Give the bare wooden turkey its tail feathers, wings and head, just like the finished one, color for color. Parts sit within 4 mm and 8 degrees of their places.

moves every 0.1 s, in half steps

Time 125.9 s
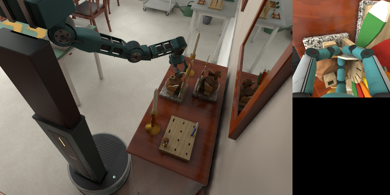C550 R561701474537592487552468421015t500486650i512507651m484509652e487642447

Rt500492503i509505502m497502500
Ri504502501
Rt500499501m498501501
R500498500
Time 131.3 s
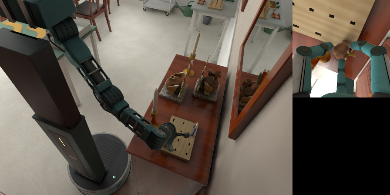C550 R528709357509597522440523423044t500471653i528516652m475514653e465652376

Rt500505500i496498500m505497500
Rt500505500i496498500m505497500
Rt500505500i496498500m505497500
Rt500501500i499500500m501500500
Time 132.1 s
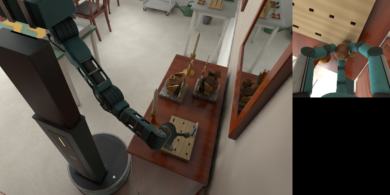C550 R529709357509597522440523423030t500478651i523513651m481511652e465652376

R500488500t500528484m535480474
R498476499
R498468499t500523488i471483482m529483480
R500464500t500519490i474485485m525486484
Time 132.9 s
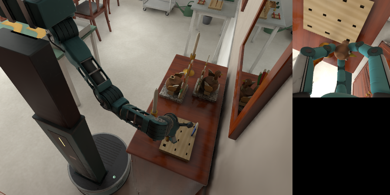C550 R530694357514597519445524420030t500478651i523513652m481511652e465653377

R542394537472470466500
R547388544465468458500t500523488i471483482m529484481
R551388550458466454500t500525487i468481479m532482478
R549392554455468452500t500528484i465480475m535480474
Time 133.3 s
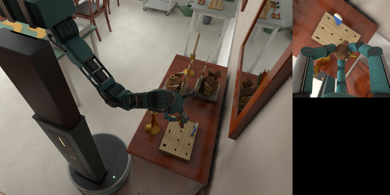C550 R540671365539592501470514406030t500478651i523513652m481511652e468654383

R546398559450468452500
R543408562446468452500m535481474
R537426564441466452500
R531440563439466456500
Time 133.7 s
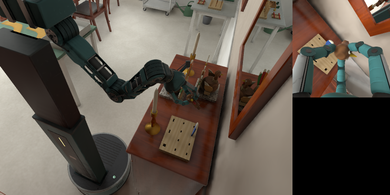C550 R551650379573566480495476403030t500478651i523513651m481511652e471657392

R527458563438464462500t500525487i468482479m532482478
R525468562436462468500t500527485i465480476m535481474
R523480561436458472500t500525486i467481478m532482477
R520488562434456476500t500526486i466481477m533482476
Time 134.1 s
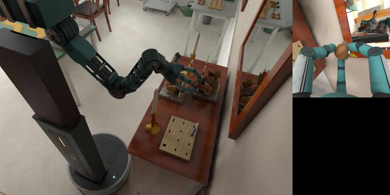C550 R557643392591537480510435424030t500478651i523513651m481511652e470663402

R520494562434454480500t500524488i469482481m530483480
R519496564434454484500t500526486i466481477m533482476
R517498564433452486500t500528484i465480475m535481474
R514502565435450487500m535481474
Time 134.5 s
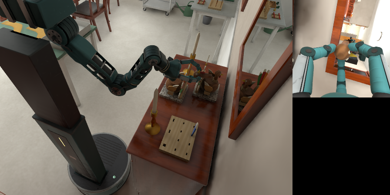C550 R561642405598521498519407468030t500478651i523513651m481511652e469666409

R512504564436448490500m535481474
R510504565437446491500m535481474
R506506568438444493500
R504508567440444494500
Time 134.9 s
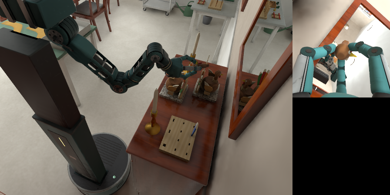C550 R563643420594521527516403519030t500478651i523513651m481511652e470666414

R501508570442442495500
R496508570441440497500
R490510569442440500500
R485512569442442500500
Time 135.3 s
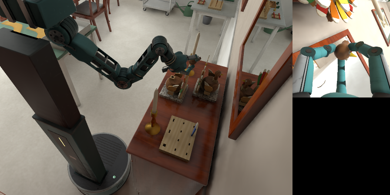C550 R562645433580534550500417556030t500478651i523513651m481511652e475662418

R483516565441442502500
R481518564439444505500
R480522557438450507500
R478524552440456508500
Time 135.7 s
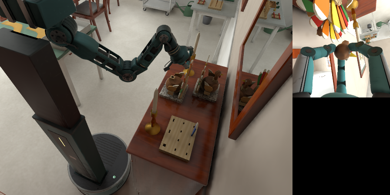C550 R558650446556560557475447581030t500478651i523513651m481511652e479657426

R478526543443460507500t500527485m535481474
R481528537445464508500m535481474
R482528531449470508500m535481474
R484528528452474507500m535481474
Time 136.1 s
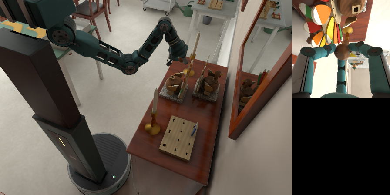C550 R553657454537585538453482586030t500478651i523513651m481511652e480655437

R483528525452474507500t500525487i467481478m533483477
R484528523454474506500t500519491i474485485m526487484
R486528520459476506500m526487484
R487532518461478507500m526487484
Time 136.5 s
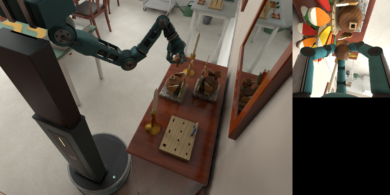C550 R549663458528595515438506578030t500478651i523513651m481511652e478655446

R487534516462480505500m526487485
R488536514463480506500m526487485
R489540512468480506500m526487485
R493542510473484504500m526487484
